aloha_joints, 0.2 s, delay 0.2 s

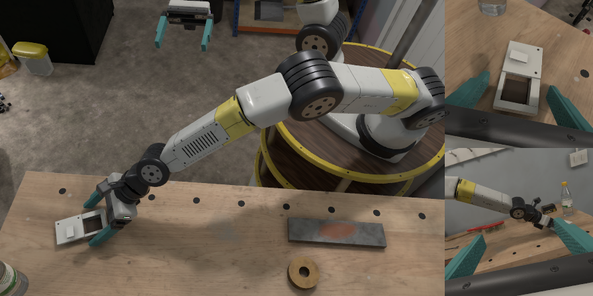R joints 71 16 5 127 70 91 31, 433 -353 247, 75 66 -7, 66 -75 -5, 110. L joints -25 63 -2 68 138 -10 38, 856 -188 22, 66 -27 -70, -38 -93 0, 93. Camera 845 249 846, -39 -40 -83, -75 66 3
[-0.433, 1.097, -0.028, 1.179, 2.409, -0.168, 0.660, 0.84, 1.246, 0.287, 0.095, 2.213, 1.219, 1.581, 0.545, 1.00]

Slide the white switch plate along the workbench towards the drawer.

[-0.431, 1.098, -0.023, 1.174, 2.408, -0.174, 0.656, 1.00, 1.246, 0.287, 0.095, 2.213, 1.219, 1.581, 0.545, 1.00]
